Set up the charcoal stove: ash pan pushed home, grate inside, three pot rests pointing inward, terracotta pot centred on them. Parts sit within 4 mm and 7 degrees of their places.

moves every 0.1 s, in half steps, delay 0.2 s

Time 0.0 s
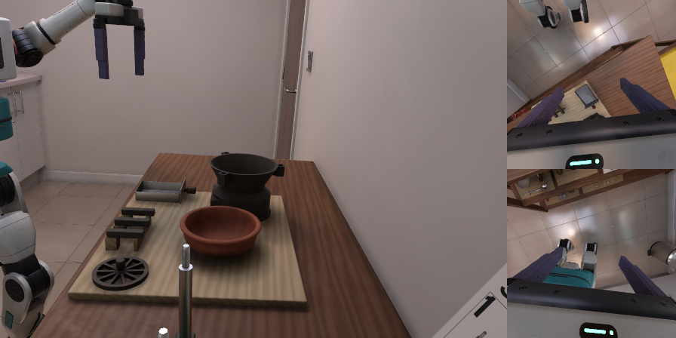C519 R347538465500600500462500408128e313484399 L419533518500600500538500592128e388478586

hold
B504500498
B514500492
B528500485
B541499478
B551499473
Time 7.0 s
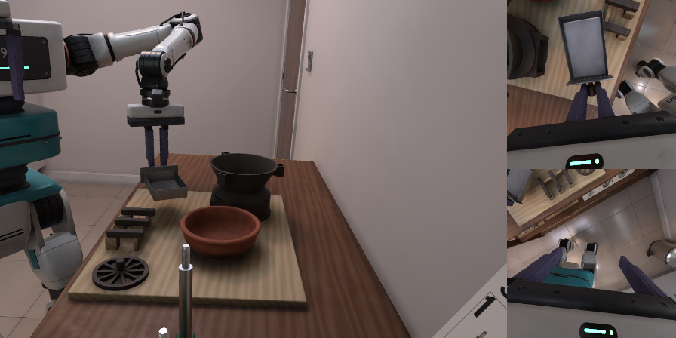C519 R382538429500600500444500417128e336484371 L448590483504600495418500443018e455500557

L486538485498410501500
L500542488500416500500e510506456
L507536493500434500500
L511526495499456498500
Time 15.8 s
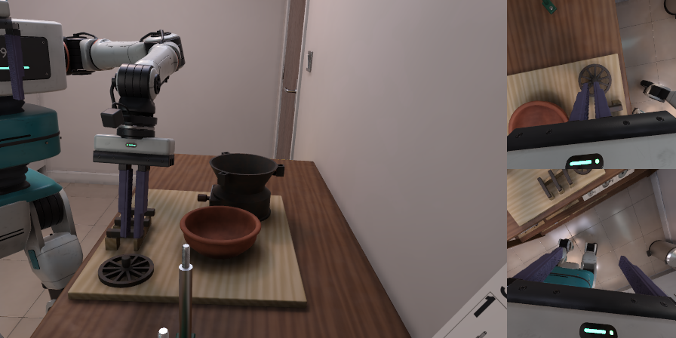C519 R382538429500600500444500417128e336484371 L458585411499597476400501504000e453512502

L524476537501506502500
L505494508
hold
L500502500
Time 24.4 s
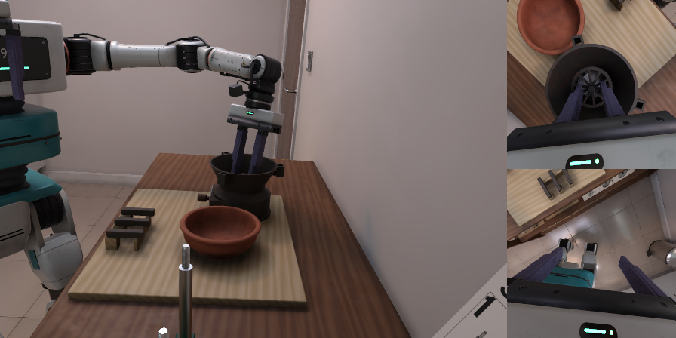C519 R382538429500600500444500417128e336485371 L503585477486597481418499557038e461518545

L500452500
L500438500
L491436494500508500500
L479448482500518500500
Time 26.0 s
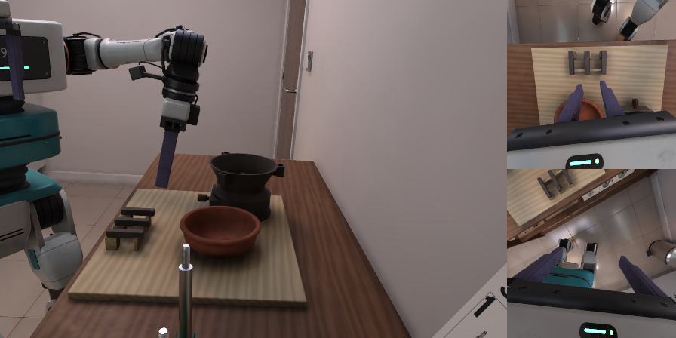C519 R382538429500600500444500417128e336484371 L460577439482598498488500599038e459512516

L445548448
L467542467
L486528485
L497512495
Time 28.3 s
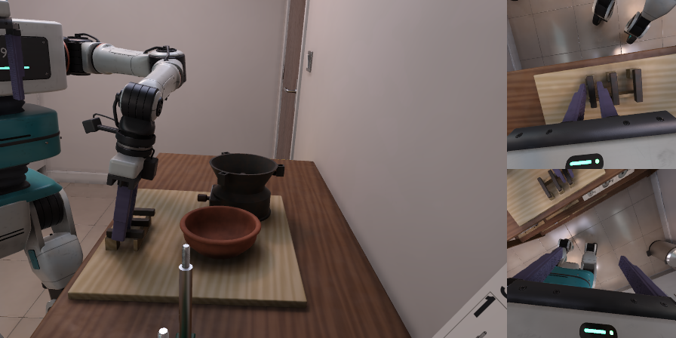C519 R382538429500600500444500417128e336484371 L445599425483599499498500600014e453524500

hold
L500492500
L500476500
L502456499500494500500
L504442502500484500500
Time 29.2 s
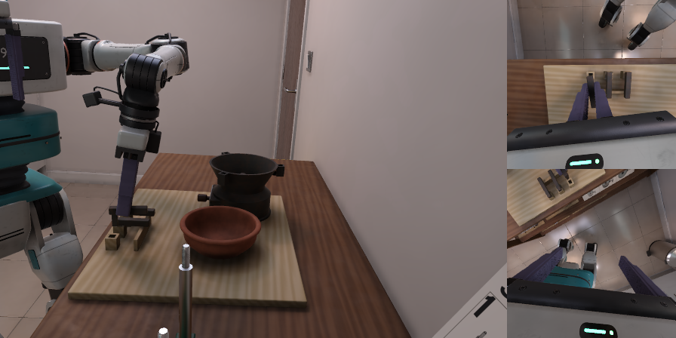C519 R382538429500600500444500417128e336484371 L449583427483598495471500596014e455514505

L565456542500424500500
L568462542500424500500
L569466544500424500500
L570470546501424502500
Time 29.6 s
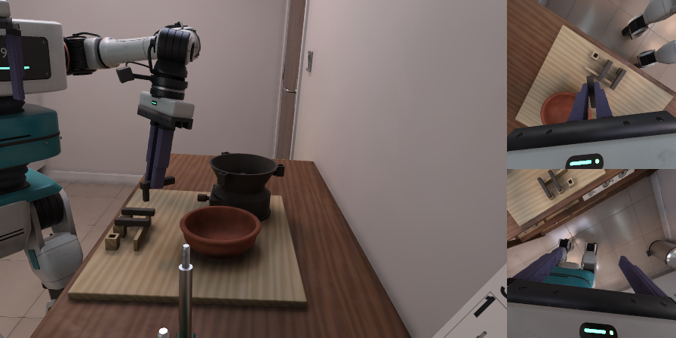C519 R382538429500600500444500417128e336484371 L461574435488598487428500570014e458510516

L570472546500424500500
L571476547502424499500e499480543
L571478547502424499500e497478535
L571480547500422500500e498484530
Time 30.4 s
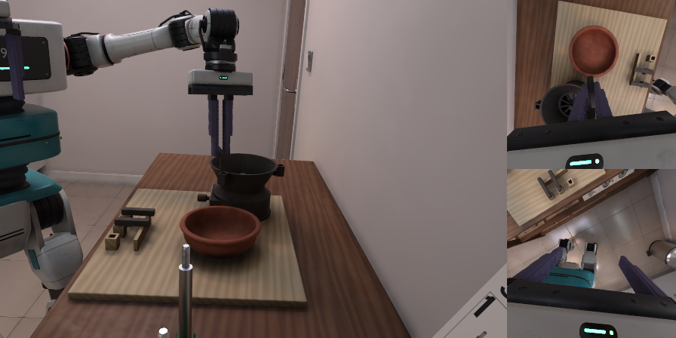C519 R382538429500600500444500417128e336484371 L495563457508598484411499454014e459502536

L572492553500422500500
L573496555500424500500
L568504554502426499500
L562512548502426499500
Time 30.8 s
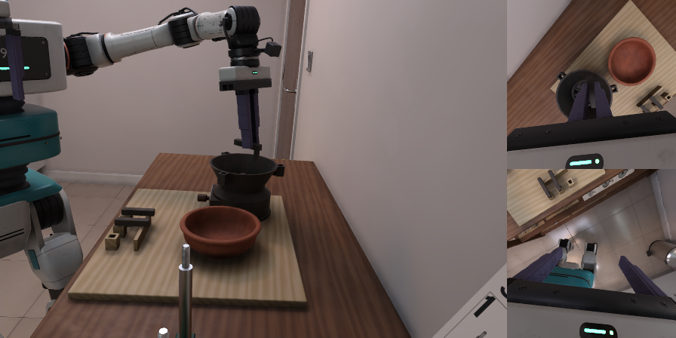C519 R382538429500600500444500417128e336484371 L509561467514599490447499415014e459501537

L547518539502436499500
L525522524502456499500
L509518511501474497500
hold
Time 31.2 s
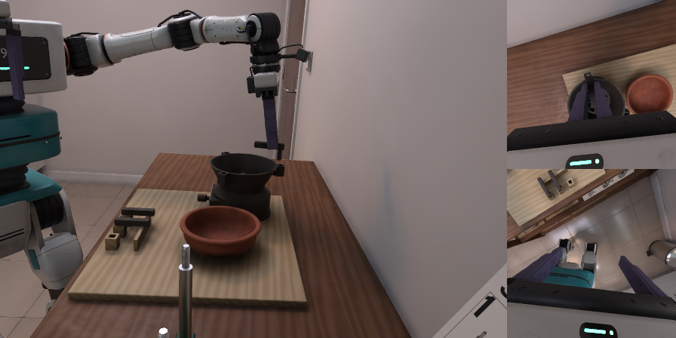C519 R382538429500600500444500417128e336484371 L521565478517599500498500400014e459503533

hold
L500498500
hold
L500500500
L502504499
L501510497
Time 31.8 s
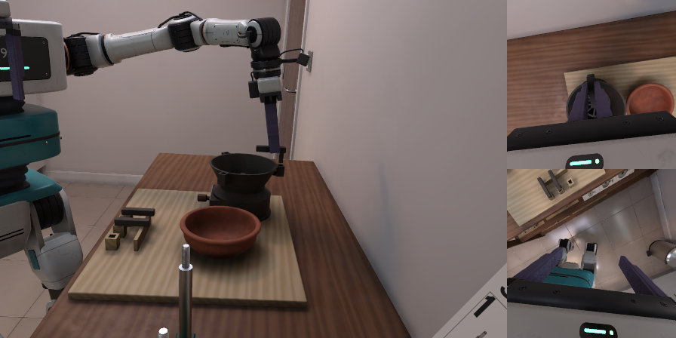C519 R382538429500600500444500417128e336484371 L521566478518598500502500400014e459503533

L499514498
L498516501
L499520503
L500522500
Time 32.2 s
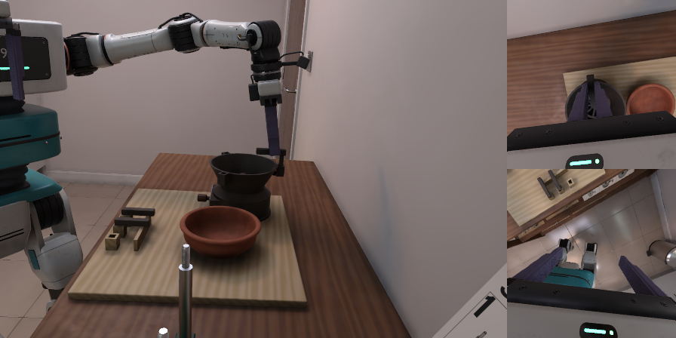C519 R382538429500600500444500417128e336484371 L522568478518598500502500400014e459504533

L500520500
L500516500
L500512500
hold
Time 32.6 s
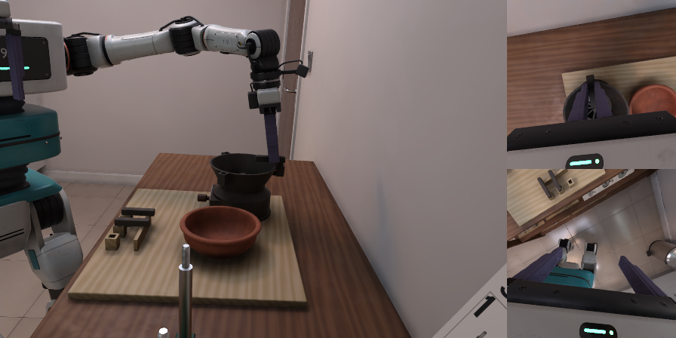C519 R382538429500600500444500417128e336484371 L522573478518598500502500400014e460506534

L499502498
hold
hold
L500502500498500501525
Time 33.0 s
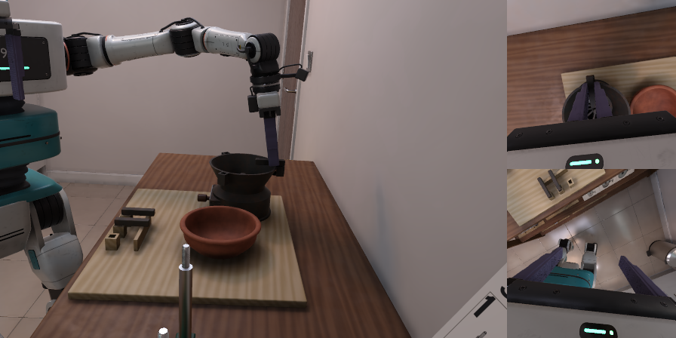C519 R382538429500600500444500417128e336484371 L522574478518598500502500400014e460506534

hold
hold
hold
hold
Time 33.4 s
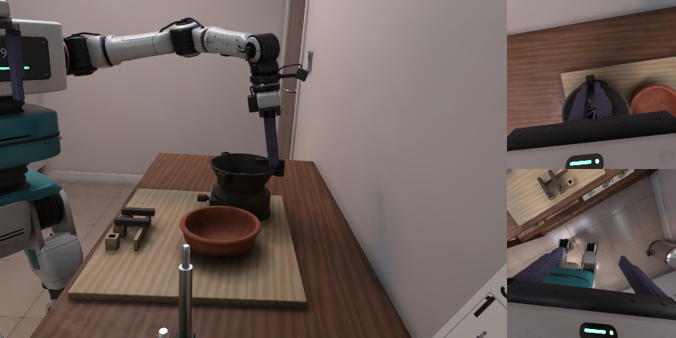C519 R382538429500600500444500417128e336484371 L522574478518598500502499400014e460506534

hold
L500490500
L500474500
L491462494
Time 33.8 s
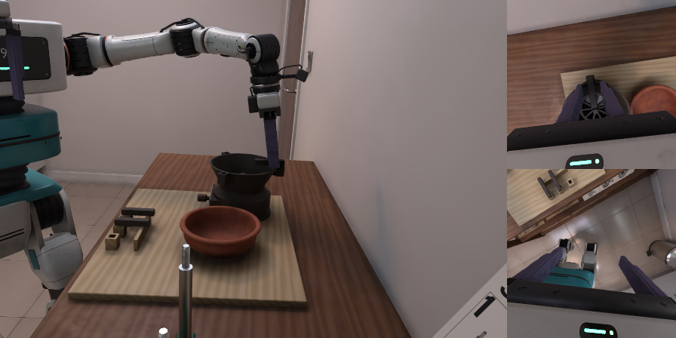C519 R382538429500600500444500417128e336485371 L522574478517598500502499400039e460506534

L475458487501500502500
L452468474
L427484461500500504500e494476502
L410498453500500507500e495480496
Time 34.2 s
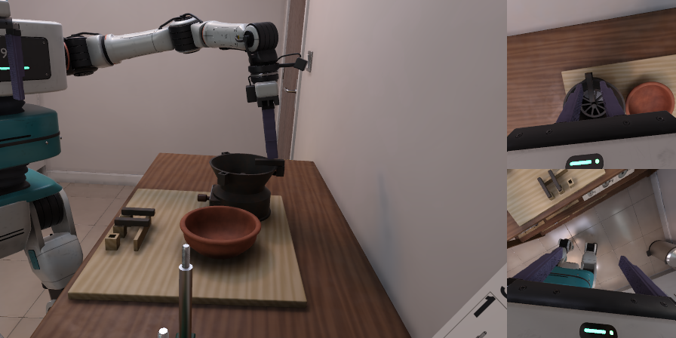C519 R382538429500600500444500417128e336484371 L519567476517599500502499400039e459503534

L405508449500500507500e496488493
L406516451500500507500
L408518450500500507500
L407522448500500507500
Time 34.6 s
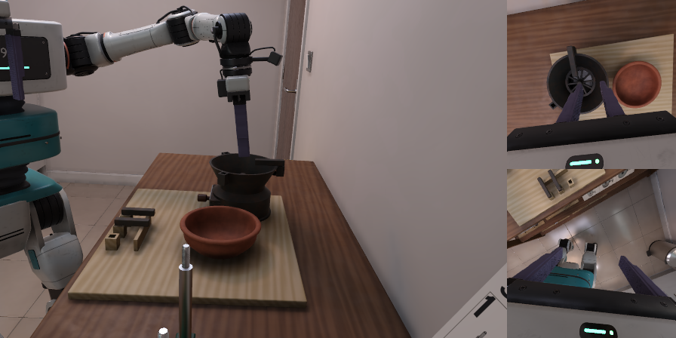C519 R382538429500600500444500417128e336484371 L498566465513599500502500400039e458499533

L406526451500500507500
L409528451500500507500
L409530451500500507500
L409532451498500508500
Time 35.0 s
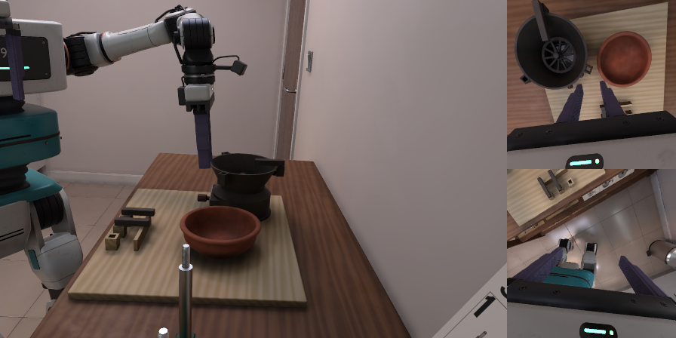C519 R382538429500600500444500417128e336484371 L478571454509600500502500400039e458499526

L410536453498500508500e492504455
L414542455500500507500
L418546458499500506500
L435544466499500506500
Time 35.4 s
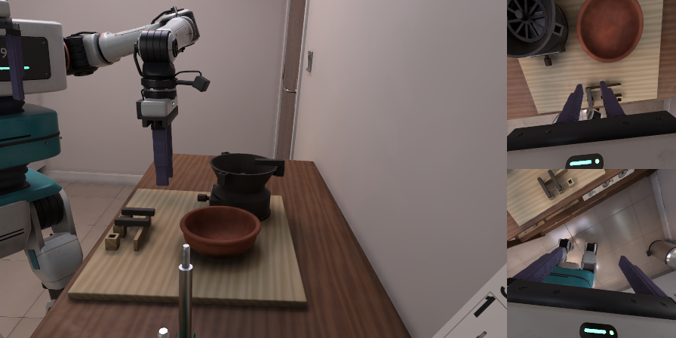C519 R382538429500600500444500417128e336485371 L458579443503600500502500400039e456501516

L459538481
L480526491499500503500
L493512497
hold
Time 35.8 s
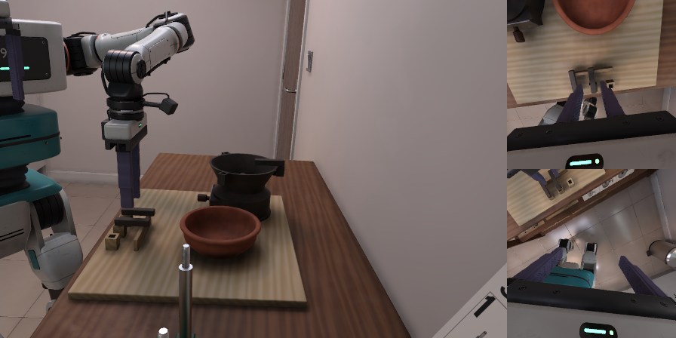C519 R382538429500600500444500417128e336484371 L445588437500600500503500400039e455504510

hold
hold
L500514500
L502528499
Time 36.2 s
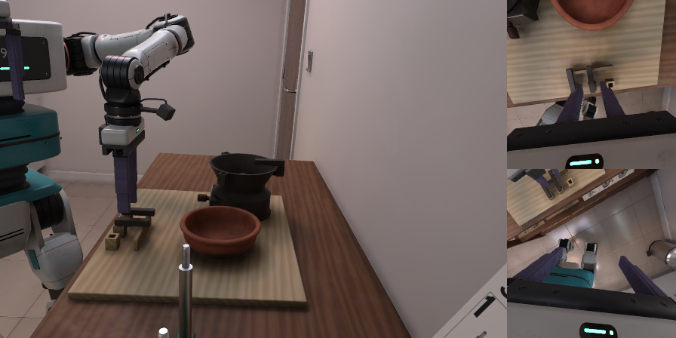C519 R382538429500600500444500417128e336485371 L445589437500600500503500400039e455504510

L502536499
L500536500
L500530500
L500520500
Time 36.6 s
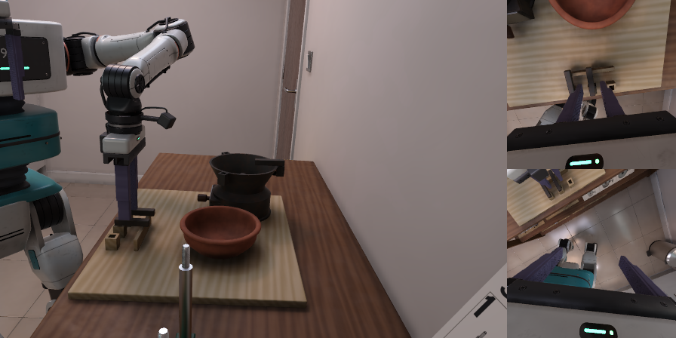C519 R382538429500600500444500417128e336485371 L445595437500600500503500400039e456508509

L500510500
hold
hold
hold
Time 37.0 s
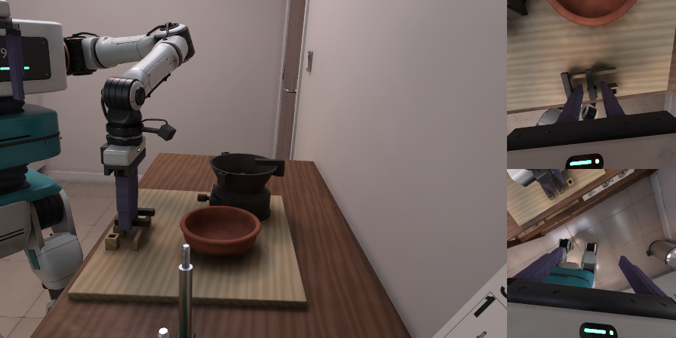C519 R382538429500600500444500417128e336485371 L445599437500600500503500400039e456510508

L500500500500500500462
hold
hold
hold
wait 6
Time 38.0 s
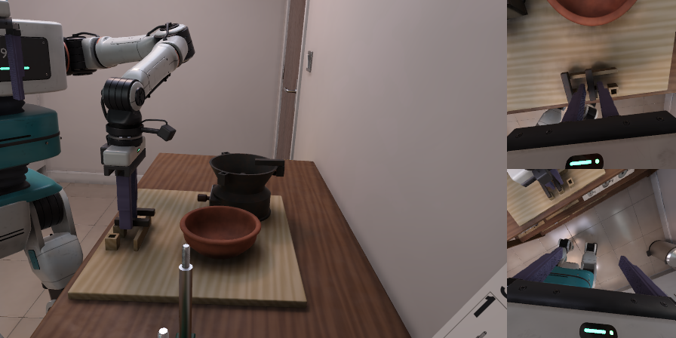C519 R382538429500600500444500417128e336485371 L445599437500600500502500400014e456510508

L500490500
L500474500
L501454502500502500500
L503436505500506500500
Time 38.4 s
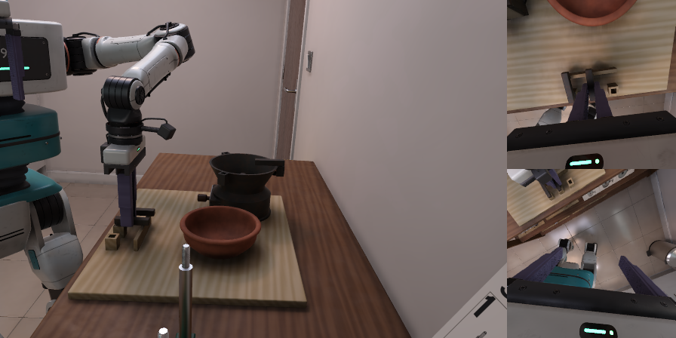C519 R382538429500600500444500417128e336485371 L445596437500600500502500400014e456508509

L517428520500516500500
L537426543500528500500
L554430562500536500500
L564440573501540502500
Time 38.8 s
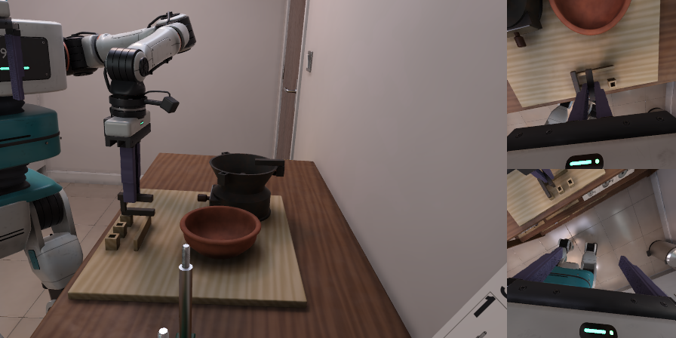C519 R382538429500600500444500417128e336485371 L449581442500600499490499401014e456502516

L569450577503542501500
L570456579502542499500e503490574
L571462580502542499500e500494574
L573466584500542500500e498502570
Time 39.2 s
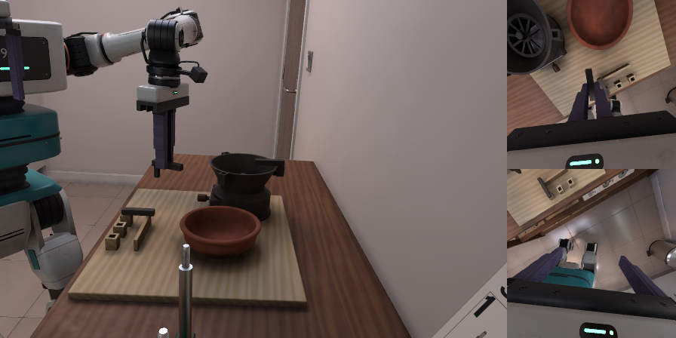C519 R382538429500600500444500417128e336485371 L464570459499600500460499409014e458500534

L573472584500542500500
L576476584502542499500
L575484583502542499500
L572496582500540500500
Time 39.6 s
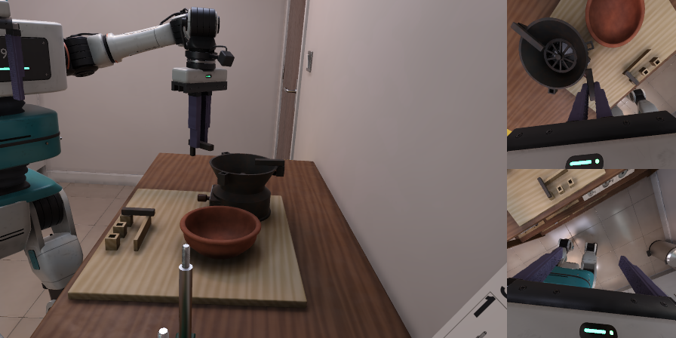C519 R382538429500600500444500417128e336485371 L481563477499600500433499426014e457501549

L559508566500534500500
L539516542501526497500
L517516520501516497500
hold
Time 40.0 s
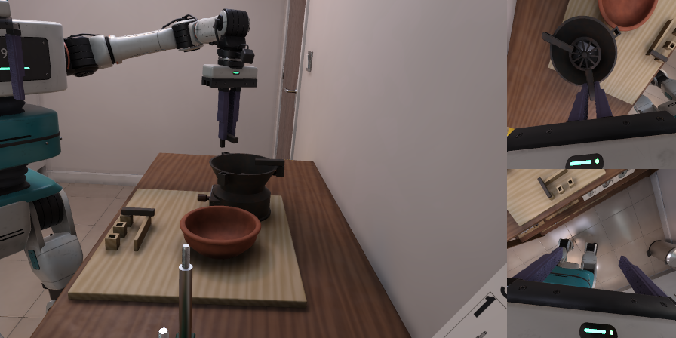C519 R382538430500600500444500417128e336485371 L493564492499600499416499445014e457505557

L500502500
hold
hold
L499502498503500501500
L499506498504500500500
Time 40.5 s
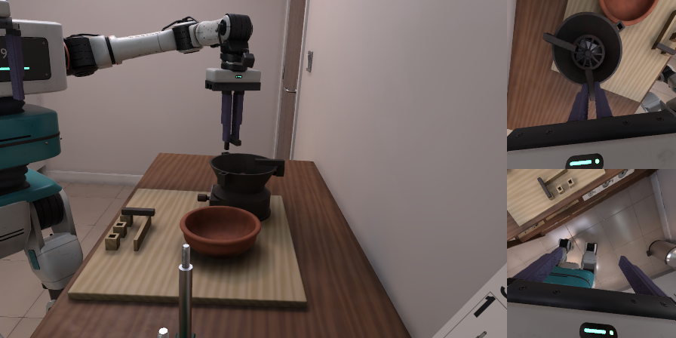C519 R382538429500600500444500417128e336485371 L494565493500600500415500448014e457505557

L500512500
L500516500
L500518500
L500520500e499500503
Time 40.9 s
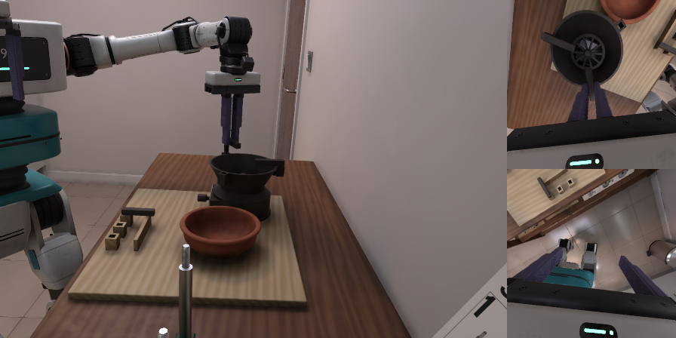C519 R382538429500600500444500417128e336485371 L494568492500600502415501448014e457506556

L500522500
L500520500
L500516500
L500510500
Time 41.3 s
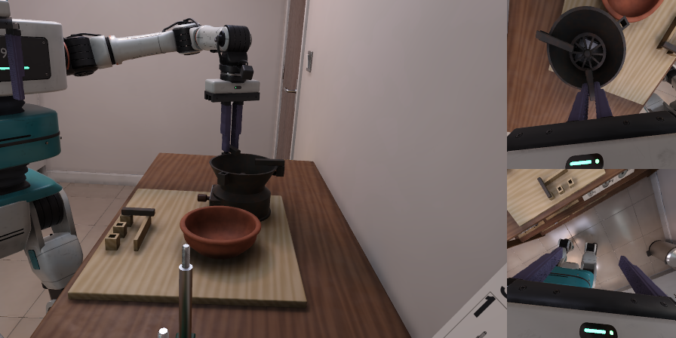C519 R382538429500600500444500417128e336484371 L494572492500600502415501448014e457506557

hold
hold
hold
L500500500500500500525
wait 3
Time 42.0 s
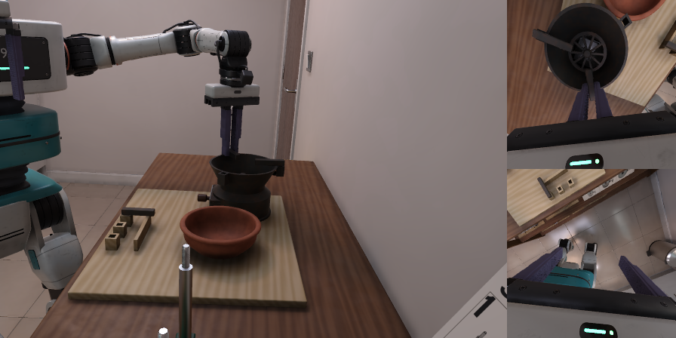C519 R382538429500600500444500417128e336484371 L494574492500600502415501448014e457507557

hold
hold
L500490500
L500474500
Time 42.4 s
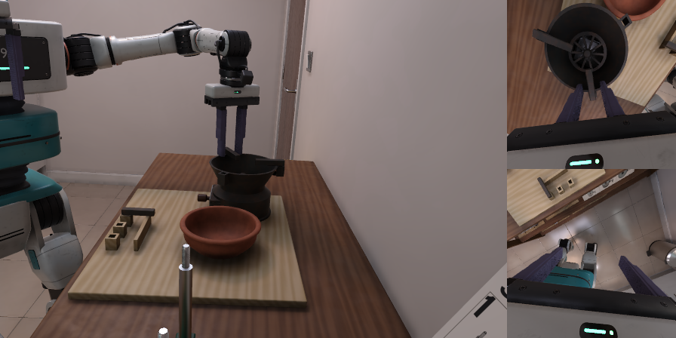C519 R382538429500600500444500417128e336484371 L494574492500600502415501448039e457507557

L493462493500494500500
L478462481500482500500
L458474460500470500500
L434492442500462500500
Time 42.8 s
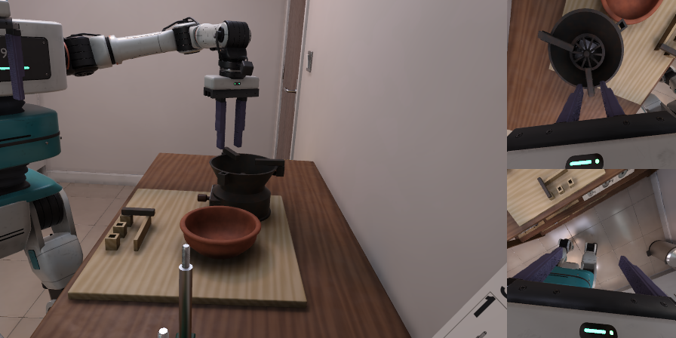C519 R382538429500600500444500417128e336484371 L492567490500600501418501442039e457505556

L421510429500456500500
L417520427498454501500e505486456
L417528427498452501500
L418534429498452501500
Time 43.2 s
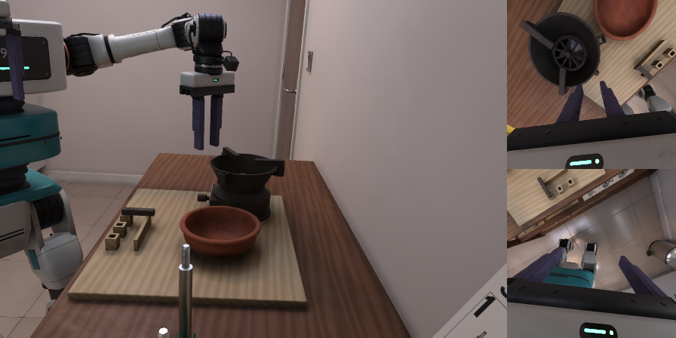C519 R382538429500600500444500417128e336484371 L476568476500600501440501420039e458502548

L420540430498452501500
L421542432500454500500
L425548434500454500500
L429556438497456499500e496504431
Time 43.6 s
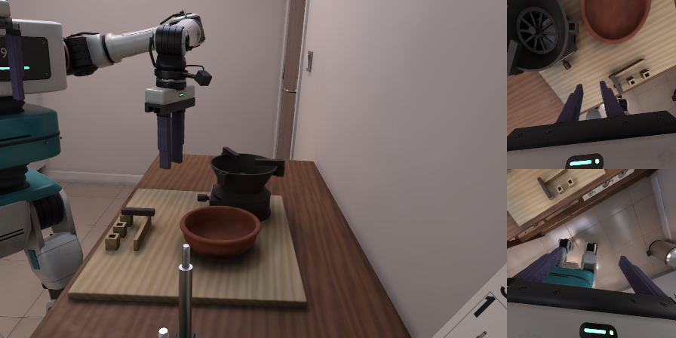C519 R382538429500600500444500417128e336484371 L458576460500600501473501404039e459501534

L443554451497464499500
L464542471498474501500
L485528488498484501500
L496512498
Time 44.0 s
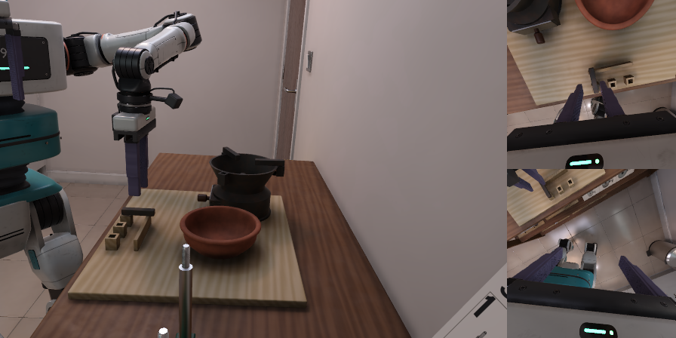C519 R382538429500600500444500417128e336484371 L445588450500600501500501400039e458503522

hold
hold
hold
L502512499
L502526499
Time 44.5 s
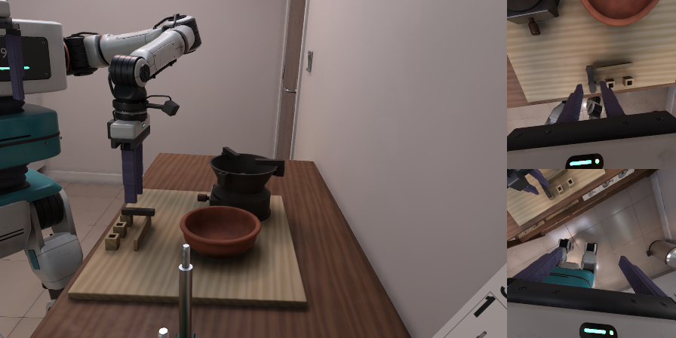C519 R382538429500600500444500417128e336484371 L445589450500600500502500400039e458504521

L500536500
L500536500
L500528500
L502518499
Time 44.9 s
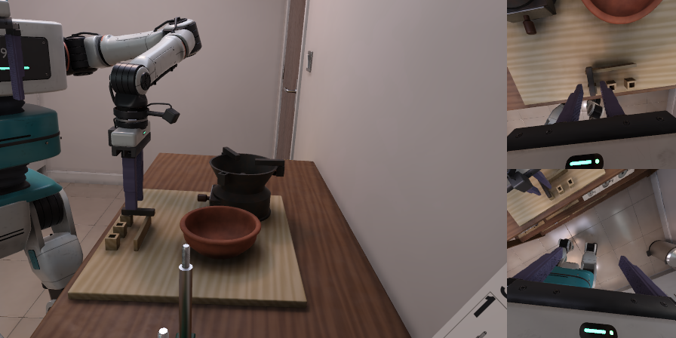C519 R382538429500600500444500417128e336484371 L445594449500600500502500400039e459506521

L500510500
hold
hold
hold
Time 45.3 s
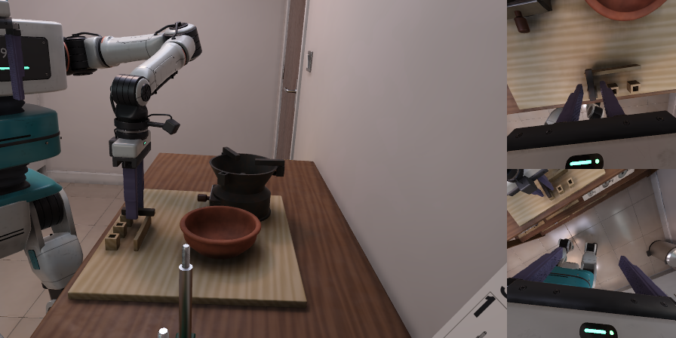C519 R382538429500600500444500417128e336484371 L445599449500600500502500400039e459509520

L500500500500500500462
hold
hold
hold
hold
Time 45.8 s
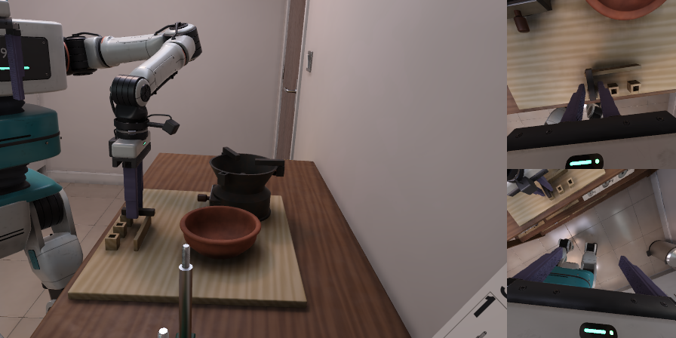C519 R382538429500600500444500417128e336484371 L445599450500600500502500400018e459509520

hold
L500490500
L500472500
L503450501500494500500
L508430502500486500500
